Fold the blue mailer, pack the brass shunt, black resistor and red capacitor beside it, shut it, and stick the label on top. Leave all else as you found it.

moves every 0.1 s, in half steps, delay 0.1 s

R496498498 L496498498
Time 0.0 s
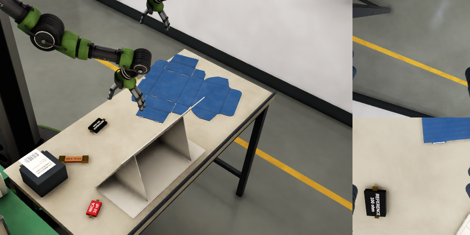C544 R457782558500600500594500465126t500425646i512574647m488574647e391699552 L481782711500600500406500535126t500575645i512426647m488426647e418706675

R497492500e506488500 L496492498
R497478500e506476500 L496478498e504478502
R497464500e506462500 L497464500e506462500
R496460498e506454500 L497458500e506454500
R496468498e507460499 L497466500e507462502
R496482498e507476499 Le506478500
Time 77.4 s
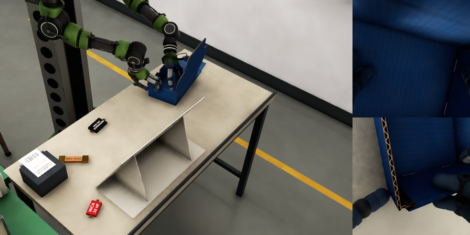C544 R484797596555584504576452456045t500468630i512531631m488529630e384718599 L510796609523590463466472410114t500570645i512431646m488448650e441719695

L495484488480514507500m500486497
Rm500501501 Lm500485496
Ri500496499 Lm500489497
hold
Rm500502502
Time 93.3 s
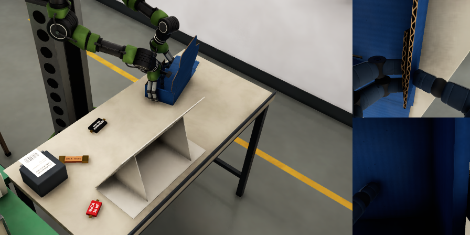C544 R490802598517598494463500407076t500453646i512546647m488546647e393719597 L495797641522597491410524537001t500509628i512489629m488494631e438719697

hold
Lt500495497i500502499m500505497
Lt500500499i500499500m500500499
Rt500501500 Lt500501500i500498500m500498500
Lt500502500i500497500m500497500
Lt500503500i500496500m500496500
Lt500508500i500492500m500489500
Rt500501501 Lt500518500i500483500m500482500
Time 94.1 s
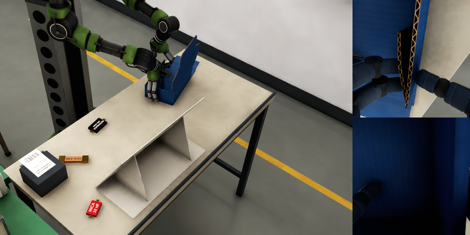C544 R490802598517598493463500407076t500453645i512546647m488546647e393719597 L495797641522597491410524537012t500514628i512483630m488488631e438719697

Lt500516501i500481500
Lt500509501i500483500
Li500489499
Rm500494501 L501498504
L505494515i500502500
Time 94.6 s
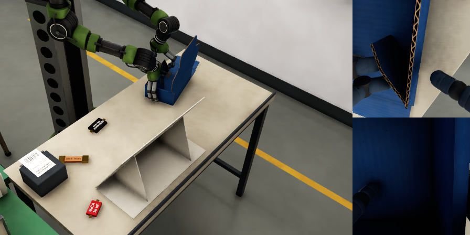C544 R490802598517598493463500407076t500453645i512546647m488546647e393719597 L495797641522597491410524537045t500529629i512461630m488473631e438719697

L507488523i500507501
L508478530
Rt500502501 L510474533497496497500i500505501
L516476537493492495500
L520484536487484490500
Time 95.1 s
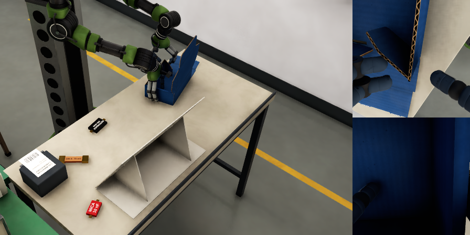C544 R490802598517598494463500407076t500453645i512546647m488546646e393719597 L497793647524597490410526534042t500529629i512468631m488472631e435719700

Rm500493501 L520494530483476486500i500502500
L521502521479470481500i500503500
L520510514476466481500i500503500
L519514513475466480500
L518516511475466480500
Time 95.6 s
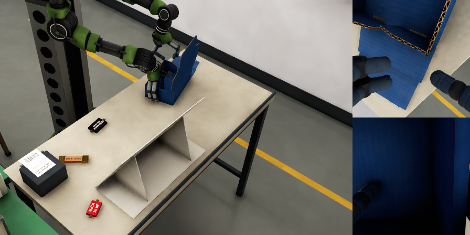C544 R490802598517598494463500407076t500453645i512546647m488546646e393719597 L502793652538590481409541509040t500529629i512471631m488472631e426718706

L519516510476464481500
L521518509477462486500
L523518512479460494500
Rt500502502 L526516515483460502500
L527512519487460509500
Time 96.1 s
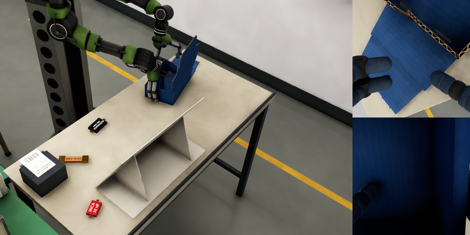C544 R490802598517598494463500407075t500453646i512546647m488546647e393719597 L507797654552583480415547475040t500529629i512472631m488472631e420718708

L530510522492460518500
Rt500502501m500492501 L530508522494462526500
L530506522496466532500
L530504522499470535500
Rt500502500 L530502522500472537500
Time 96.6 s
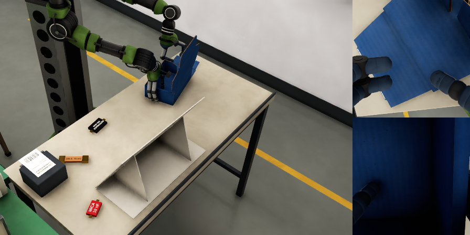C544 R490802598517598494463501407075t500454646i512546647m488546647e393719597 L513798659539591489418529450040t500529629i512472631m488472631e428719703

L527500522500472537500
L527500522502472536500
L527500522500470534500
L527498522499468533500
L525498520498466531500
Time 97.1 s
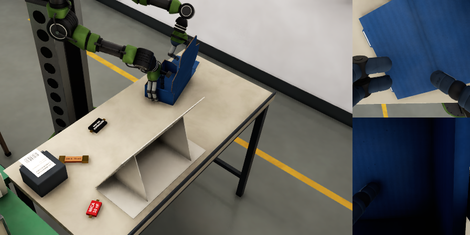C544 R490802598517598494463501407075t500453646i512546647m488546647e393719597 L519799665515599495427508432040t500529629i512472631m488472631e443719698

Rm500491501 L525496520497462527500
Rt500501500 L523496517498460523500
L522496516497458518500
L519508513498460513500
Rt500502501 L514528507498462510500
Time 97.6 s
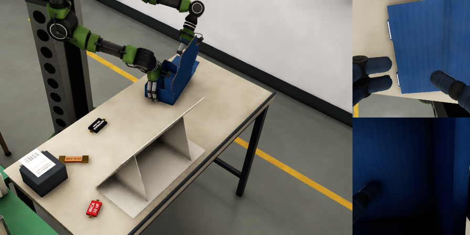C544 R490802598517598493463500407076t500453645i512546647m488546646e393719597 L523798669499600495450495413040t500529629i512472631m488472631e451718698

L510542502498472507500
L506544498
L499536496
L498524494
L496512493
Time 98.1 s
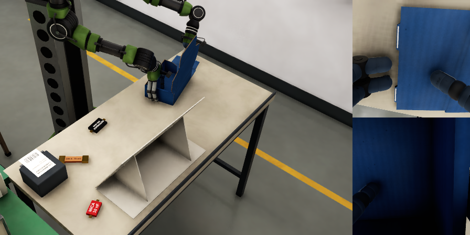C544 R490802598517598493463500407076t500453645i512546647m488546646e393719597 L524806668496600493462493408039t500529629i512472631m488472631e455717698

L495508488
L494508484
L490506479500500500500t500502501m500499500
L491506481
Lt500503501
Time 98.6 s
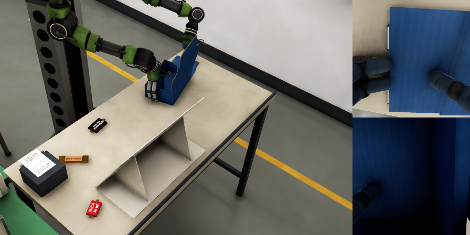C544 R490802598517598494463500407074t500455645i512546647m488546647e393719597 L523806666497600494462493408040t500528629i512470630m488470630e454717697

L493500492t500503501
Rt500500502 L495492494497500503500i500503500m500503500
Ri500499500 L493482492494500502500t500498500i500502500m500502500
Rm500490501 L495474491493500504500t500495499i500504499m500503499
Rt500499501 L494468490493502504500t500495498m500504498
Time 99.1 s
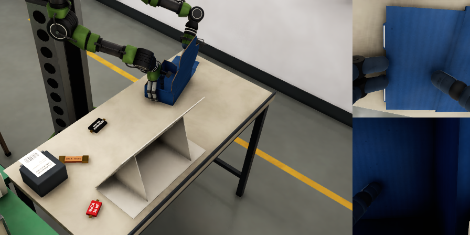C544 R490802598517598494463501407074t500456646i512546647m488546647e393719597 L523804665496600491462490408043t500528629i512468632m488468631e453717698

Rt500498501 L493464485493502504500t500496498m500505498
Ri500498500 L490466482491500505500i500506498m500506498
Rt500497501 L489468478490500503500
Rt500496500 L488470474490500503500t500500501i500506498m500506498
Ri500497500 L485474471491500505500t500501501m500506499
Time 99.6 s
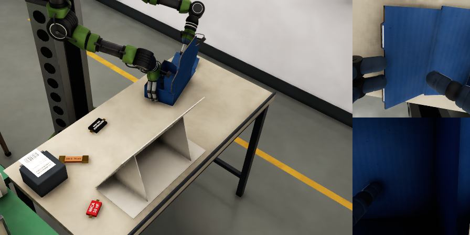C544 R490802598517598494463501407073t500456646i512547647m488546647e393719597 L522796662494599485463484409041t500524628i512467631m488466631e451718698

Rt500495500 L484478466491500505500t500505502i500506500
L481484463490502506500i500507500m500508500
Rt500494500 L480492459488502505500i500509500m500509500
L476500454487502506500i500509500m500510500
Rt500493500i500496499 L478508459i500508501
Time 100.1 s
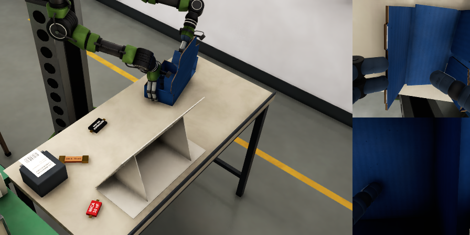C544 R490802598517598493463500407073t500455645i512546647m488545646e393719597 L519790655492597479463478410039t500529629i512473628m488473628e449718698

R490528503t500493501 L485514473491500505500i500504502m500504502
Ri500497500 Li500499504m500499504
Rm500493501 L496514498497500503500i500495505m500495505
Rm500494501 Li500492506m500492506
Li500489507m500489507
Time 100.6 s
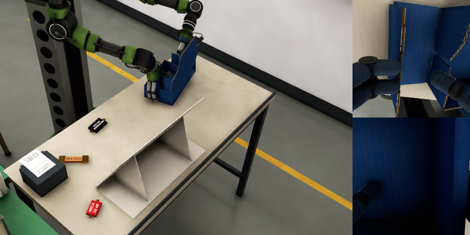C544 R489802598517598494463500407074t500453645i512544646m488543646e393719597 L518790651490597476463474411030t500529629i512482627m488481627e449718697

Ri500500501m500495501 L496514498497500500500t500497500i500498506m500498506
L479522491489498491500t500495500i500501504m500501504
Rm500495501 L463532484480494480500t500495500i500502503m500502503
Ri500501500m500495501 L468534496480494483500t500495500i500502503m500501503
Rt500498500m500495501 L489524512t500495500i500504500m500499501
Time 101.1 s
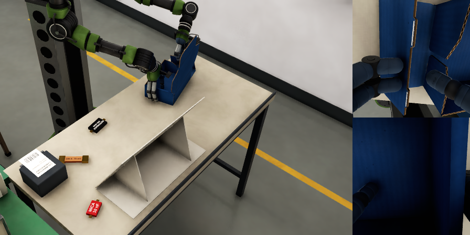C544 R490802598517598494463501407076t500452646i512544647m488545646e393719597 L513794650499595468463470412023t500523629i512484631m488483630e441719699

L507518526t500495500i500505500
Rm500495501 L513516531499500498500t500495500i500505500
Rt500498501 L513512531t500495500i500499500
Rt500499501 L512508526t500495500i500498500
L508506522t500495500
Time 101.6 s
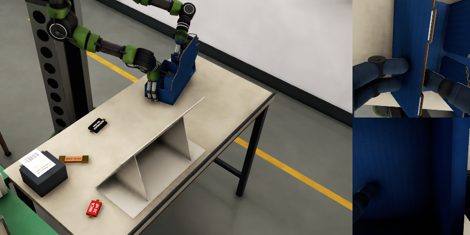C544 R490802598517598494463500407076t500452645i512545647m488545646e393719597 L515797656501594466463469413014t500516629i512487630m488482631e442719700

Rt500499501 L507504518t500495500
L507504515t500495500
L508506512t500495500
Rt500500501 L506506510t500495500
Rm500495502 L504504507t500499500i500501500m500501500
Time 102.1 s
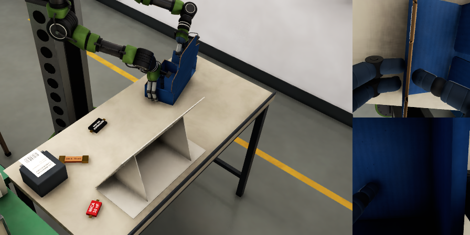C544 R490802598517598494463501407076t500452645i512545647m488545646e393719597 L517798659501594466463469413007t500508629i512486630m488482631e444719700

L501492502504500499500t500496496i500504498m500505498
L498480494510500497500t500492493i500508496m500509496
Rt500500501 L493462482518500493500t500488490i500511494m500511494
L488446471522500489500t500491493m500508496
Rt500500501 L482440455526500488500t500490494i500511495m500508497
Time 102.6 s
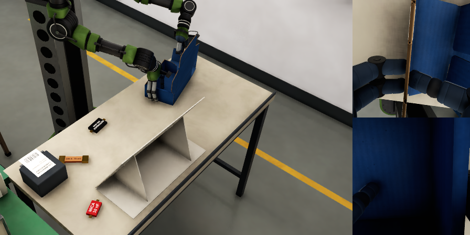C544 R490802598517598494463500407076t500453646i512545647m488546647e393719597 L516792658504597475462478410000t500504626i512489629m488488628e439719700

L477440443529500488500
Rt500501501 L472448431529500488500
L470458425529500488500t500490492i500512494
L468474420529500488500
Rm500494501 L466490418526500488500
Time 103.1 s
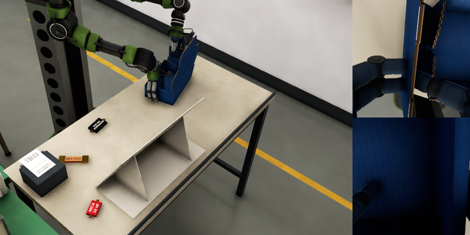C544 R490802598517598494463500407075t500453646i512545647m488546647e393719597 L511781644514599498461504408000t500504627i512488630m488488629e434719701

L471500430518500493500
L480506449
L489508472
L498506491
L515506532487500506500
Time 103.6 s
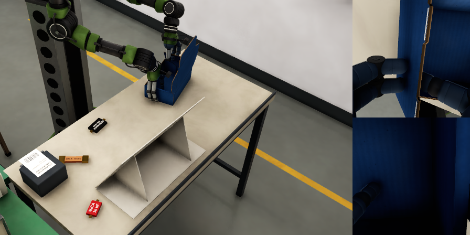C544 R490802598517598494463501407074t500454646i512546647m488546647e393719597 L507781635518598507461513409001t500506628i512488630m488487629e436719700

L533510578475500511500
Rt500499500 L545524607468500515500
L547540610465500514500
Rm500495501 L533536578474500509500
Rt500499501
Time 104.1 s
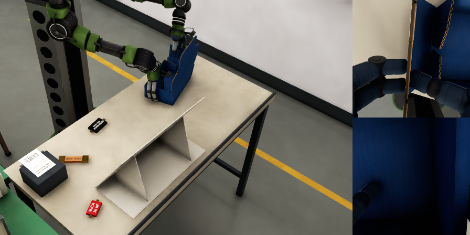C544 R490802598517598493463500407074t500454645i512546647m488545647e393719597 L514785653509599487461491408000t500504626i512489629m488489628e434719701

L506506510496500501500
L503500503
Rt500499501
L501500502t500492495i500510495m500506497
Lt500497498i500504498m500502499
Lt500501500i500499500m500499500
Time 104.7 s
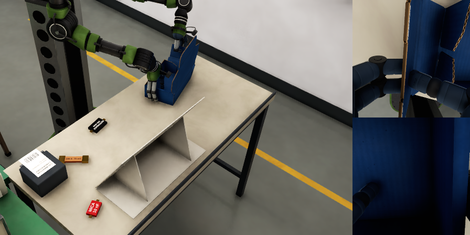C544 R490802598517598494463501407075t500453645i512546647m488545646e393719597 L515786654509598485461489408000t500504626i512489630m488489629e435719700

Lt500502500i500498500m500498500
Lt500503500i500497500m500497500
Lt500504500i500496500m500496500
Lt500515501i500489500m500489501
Lt500523502i500482501m500481504
